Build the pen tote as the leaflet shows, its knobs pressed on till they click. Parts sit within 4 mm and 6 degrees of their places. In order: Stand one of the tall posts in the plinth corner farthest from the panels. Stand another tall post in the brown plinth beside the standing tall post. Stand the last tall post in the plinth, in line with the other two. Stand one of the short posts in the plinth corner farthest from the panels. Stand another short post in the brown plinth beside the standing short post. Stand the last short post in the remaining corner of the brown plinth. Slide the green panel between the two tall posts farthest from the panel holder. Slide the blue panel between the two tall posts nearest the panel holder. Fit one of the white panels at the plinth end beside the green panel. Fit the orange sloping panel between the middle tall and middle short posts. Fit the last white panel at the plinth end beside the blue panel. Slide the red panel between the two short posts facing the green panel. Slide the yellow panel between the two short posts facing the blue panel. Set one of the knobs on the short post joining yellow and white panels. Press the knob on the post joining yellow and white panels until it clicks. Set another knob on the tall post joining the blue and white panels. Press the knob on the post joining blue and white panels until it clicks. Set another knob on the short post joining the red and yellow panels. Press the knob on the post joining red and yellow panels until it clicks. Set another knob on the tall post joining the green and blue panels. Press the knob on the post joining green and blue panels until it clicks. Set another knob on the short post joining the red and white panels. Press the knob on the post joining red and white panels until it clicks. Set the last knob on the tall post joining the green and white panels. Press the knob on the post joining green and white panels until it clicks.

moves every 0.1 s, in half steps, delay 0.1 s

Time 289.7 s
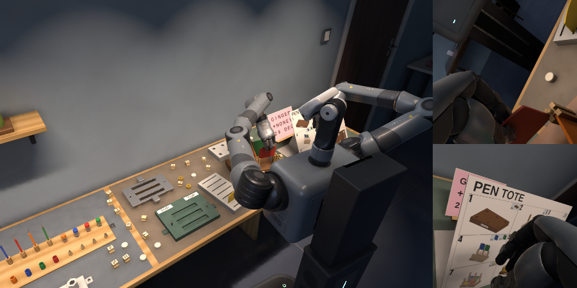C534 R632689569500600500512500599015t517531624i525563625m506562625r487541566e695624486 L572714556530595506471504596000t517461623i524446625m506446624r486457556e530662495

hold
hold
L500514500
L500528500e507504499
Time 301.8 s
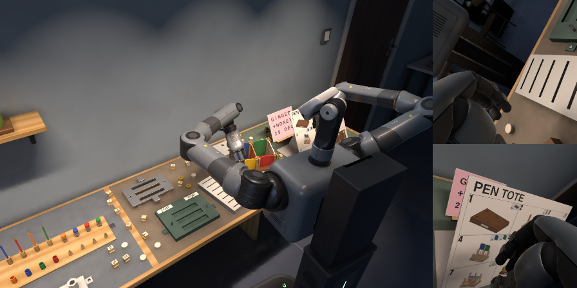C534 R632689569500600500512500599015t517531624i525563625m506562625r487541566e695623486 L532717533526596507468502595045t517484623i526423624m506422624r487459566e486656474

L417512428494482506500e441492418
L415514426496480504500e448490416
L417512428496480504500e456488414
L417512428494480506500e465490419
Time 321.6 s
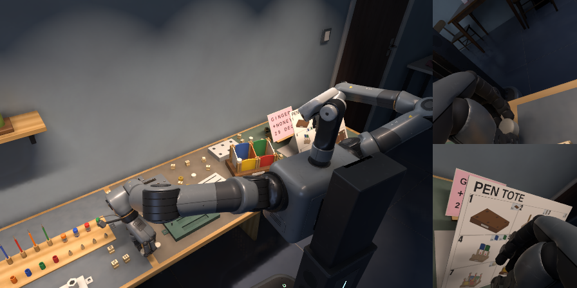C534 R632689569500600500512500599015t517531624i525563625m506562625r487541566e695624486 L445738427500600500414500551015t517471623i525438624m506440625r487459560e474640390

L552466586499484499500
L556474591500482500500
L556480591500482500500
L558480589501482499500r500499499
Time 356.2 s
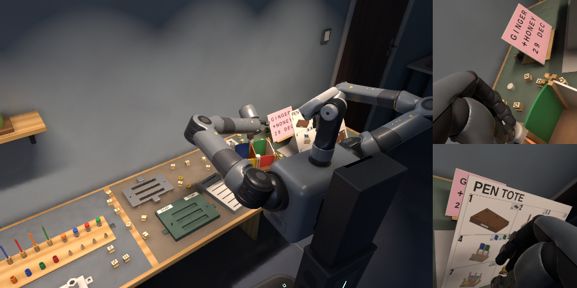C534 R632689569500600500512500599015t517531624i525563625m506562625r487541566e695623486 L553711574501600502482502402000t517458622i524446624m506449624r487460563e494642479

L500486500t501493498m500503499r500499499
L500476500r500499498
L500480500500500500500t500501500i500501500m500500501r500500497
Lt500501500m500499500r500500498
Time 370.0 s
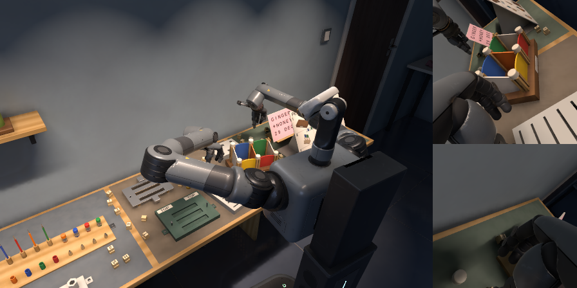C534 R566720625500600499551501586044t517516624i526577625m506578625r487541566e623667547 L505712521501600502435502424045t517484623i526423625m506423625r487460567e468635422

R484576518 L439496470
R493548510 L459498479e504494482
R500526506 L480498489e503494492
hold
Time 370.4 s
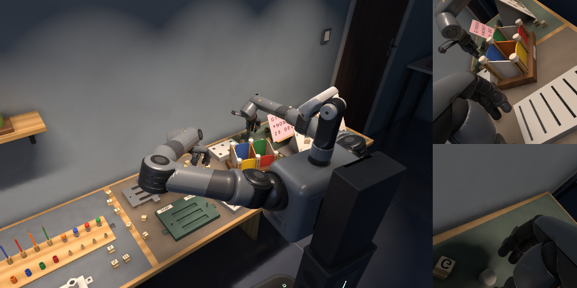C534 R561735629500600500553500585044t517516624i526577625m506578625r487541566e609671543 L492711515501600502435502424045t517484623i526423625m506423625r487460567e468636413

R503500503500500500500
hold
hold
hold
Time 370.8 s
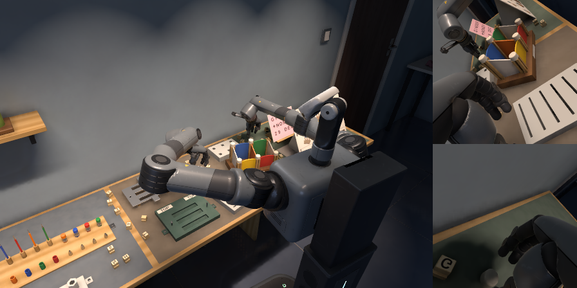C534 R562737630500600500553500585044t517516624i526577625m506578625r487541566e608672542 L491711514501600501435502424045t517484623i526423625m506423625r487460567e468636413

hold
R501508501t500507500i499494500m500495500
R501518501
R500528503t500507500i499494500m500495500
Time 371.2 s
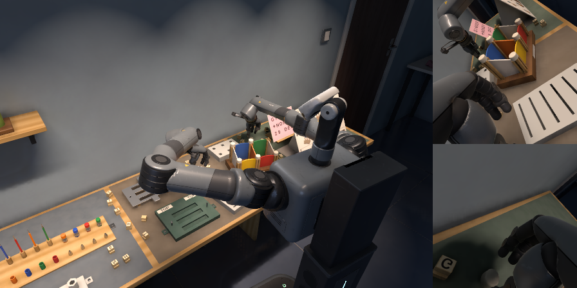C534 R562738630500600500553500585039t517519624i526574625m506575625r487541566e608672542 L491711514501600501435502424045t517484623i526423625m506423625r487460567e468636413

R500534503t500505500i499493500m500495500
R500530503t500505500i499493500m500495500
R500522500t500505500i499493500m500495500
R499512499t500505500i499493500m500495500
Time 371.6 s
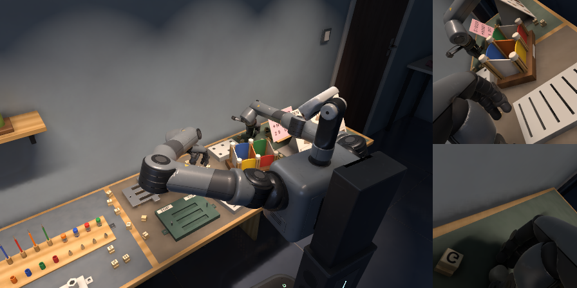C534 R562744630500600500553500585025t517526624i525566625m506569625r487541566e602673539 L491711514501600501435502424045t517484623i526423625m506423625r487460567e468636413

R500504500501500501500t500505500i499493500m500495500
Rt500501499i500498499m500495500
Rm500495500
Rt500504499i500495499m500499500
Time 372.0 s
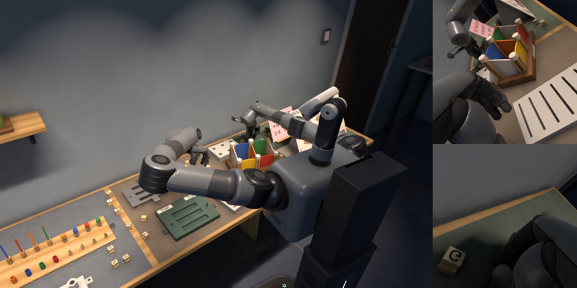C534 R562745630499600501553500585019t517527624i525562625m506564625r487541566e601673539 L491711514501600501435502424045t517484623i526423625m506423625r487460567e468636413

Rt501515497i499491498m500497498r500500499
Rt502522494i499487497m500493497r500500497
Rt503523493i499487496m500491496
R500498500t503522493r500500497
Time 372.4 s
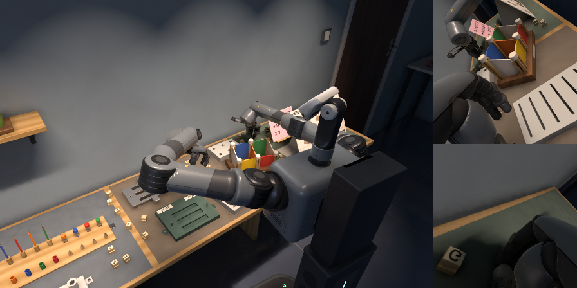C534 R562745630499600501553500585016t516530624i525561625m506564625r487541565e601673539 L491711514501600501435502424045t517484623i526423625m506423625r487460567e468636413

R500488500t504524492i499486495m500489495r500500497
R501472499
R504450493t504525491i499485494r500500497
R509434483500498500500r500500497
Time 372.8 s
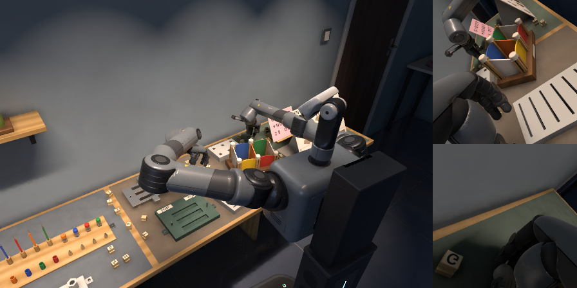C534 R562741630499600501553500585015t516530624i525560625m506563624r487541561e605673541 L491711514501600501435502424045t517484623i526423625m506423625r487460567e468636413

R511430469500490500500t505527490i499485494m500489495
R514436458500482500500r500501497
R517444452499472499500m500488495
R517450449497466500500e595490505
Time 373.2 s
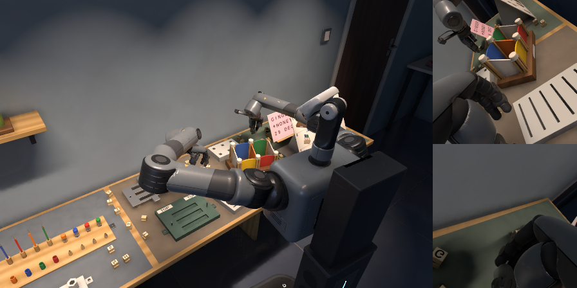C534 R564727623499600502544499590015t516530624i525560625m506563624r487541558e623670546 L491711514501600501435502424045t517484623i526423625m506423625r487460567e468636413

R517454446497464500500
R519456445497464500500
R519456442499462499500
R517456443500462500500
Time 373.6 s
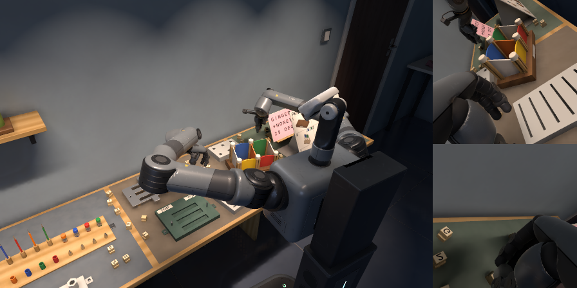C534 R569718611500600501520500598015t516530624i525560625m506563624r487542557e643667547 L491711514501600501435502424045t517484623i526423625m506423625r487460567e468636413

R517458443499462501500
R519458442497462500500
R519460439499462499500
R520460435499464499500
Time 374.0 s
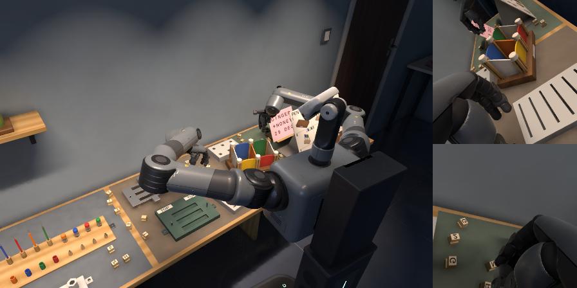C534 R572709599500600501492499600015t516530624i525560625m506563624r487542557e658662543 L491711514501600501435502424045t517484623i526423625m506423625r487460567e468636413

R523474429497466500500
R523488429499468501500
R514508452499478501500
R507522479
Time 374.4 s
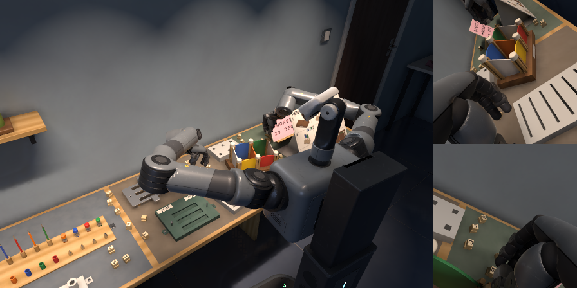C534 R577705584500600501468499595015t516530624i525560625m506563624r487542557e670657537 L491711514501600501435502424045t517484623i526423625m506423625r487460567e468636413

R501520496
hold
hold
hold
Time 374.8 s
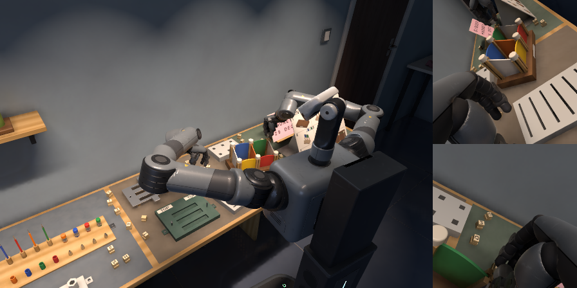C534 R578708583500600500467500594015t516530624i525560625m506563624r487542557e673657536 L491711514501600501435502424045t517484623i526423625m506423625r487460567e468636413

hold
hold
R497502500
R497506497
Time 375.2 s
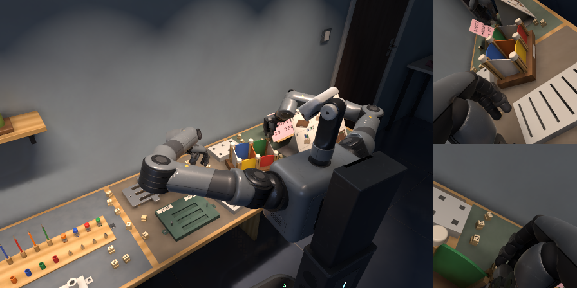C534 R578708583500600500467500594015t516530624i525560625m506563624r487542557e673657536 L491711514501600501435502424045t517484623i526423625m506423625r487460567e468636413

R497510497
R497512497
R497510500
R499510501
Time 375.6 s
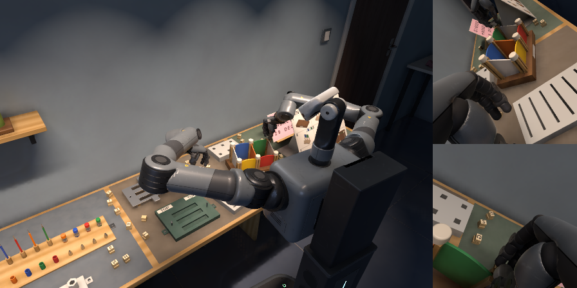C534 R577711582500600500467500594015t516530624i525560625m506563624r487542557e672658536 L491711514501600501435502424045t517484623i526423625m506423625r487460567e468636413

R500510500
R501510499
hold
hold
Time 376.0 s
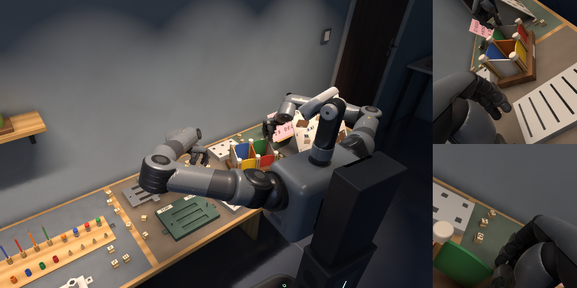C534 R577712582500600500467500594015t516530624i525560625m506563624r487542557e672658536 L491711514501600501435502424045t517484623i526423625m506423625r487460567e468636413

R500504500
hold
Rt504517495i499491497m500493497r500501500
R500502500t501503500i500498500m500499500r500501500
Rt500499500i500501500m500501500r500499500
